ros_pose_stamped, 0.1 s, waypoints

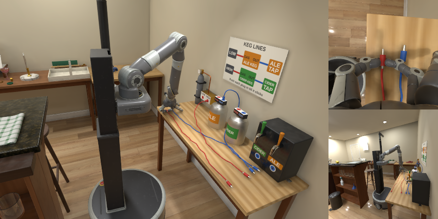R 418 366 766, 2 43 -90, 99 8 6, 8, tips 0 -18 157, 30 126 156, 0 13 160, -30 127 154. Base. Camera -102 -1113 1610, 28 84 -47, 95 -30 4
pose: {position: {x: 0.4179, y: 0.3662, z: 0.7660}, orientation: {x: -0.655, y: -0.722, z: -0.170, w: 0.143}}
gripper: {position: 0.0082}
thumb: {thumb_x: 0.0000, thumb_y: -0.0181, thumb_z: 0.1571}
index: {index_x: 0.0303, index_y: 0.1258, index_z: 0.1557}
middle: {middle_x: 0.0000, middle_y: 0.0135, middle_z: 0.1601}
ring: {ring_x: -0.0303, ring_y: 0.1274, ring_z: 0.1544}
base: {forward: 0.0000, left: 0.0000, turn_left: 0.000}

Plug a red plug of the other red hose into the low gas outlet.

pose: {position: {x: 0.4160, y: 0.3668, z: 0.7660}, orientation: {x: -0.656, y: -0.722, z: -0.169, w: 0.144}}
gripper: {position: 0.0000}
thumb: {thumb_x: 0.0000, thumb_y: 0.0029, thumb_z: 0.1436}
index: {index_x: 0.0303, index_y: 0.1255, index_z: 0.1560}
middle: {middle_x: 0.0000, middle_y: -0.0202, middle_z: 0.1343}
ring: {ring_x: -0.0303, ring_y: 0.1263, ring_z: 0.1556}
